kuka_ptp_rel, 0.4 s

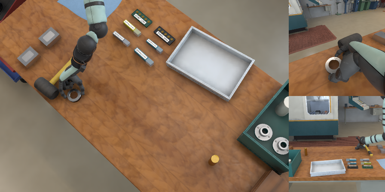R joints -51 -12 89 45 -34 68, 360 186 15, 36 48 -80, 74 -67 -7, 41, tips 15 8 124, 24 84 126, 5 44 74, -11 40 66, -27 38 59. Torso joints 457. Base. Camera 428 789 1310, -19 -27 -94, -68 73 -7

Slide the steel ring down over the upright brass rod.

PTP_REL {A1 0.00, A2 0.06, A3 -0.42, A4 -0.17, A5 0.26, A6 0.30}
GRIP(19.2)
SET_thumb({thumb_x 2.0, thumb_y 31.2, thumb_z -7.0})
SET_index({index_x -1.9, index_y -29.7, index_z -8.1})
SET_middle({middle_x 0.0, middle_y 0.0, middle_z -2.3})
SET_ring({ring_x -0.1, ring_y -0.6, ring_z -2.6})
SET_little({little_x -0.1, little_y 0.2, little_z -3.8})
